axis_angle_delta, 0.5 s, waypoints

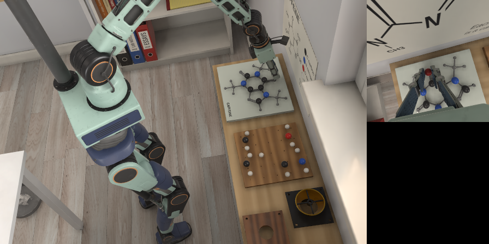R 634 -62 67, 27 -11 -96, -37 -93 0, 21. Base. Camera 30 -906 1260, 13 57 -81, 88 -44 -16

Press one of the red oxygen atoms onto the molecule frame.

position: -0.3 0.0 -2.4; gripper: 0.0
base: 0.0 0.0 0.0
